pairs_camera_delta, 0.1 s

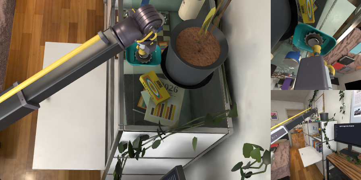R 23 -130 1148, -6 37 93, -76 58 -29, 40. Camera 1782, 14 -41 -90

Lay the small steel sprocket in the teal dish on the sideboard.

position x=-19 y=+2 z=-22 rotation rx=+3.9 ry=+7.2 rz=-2.6
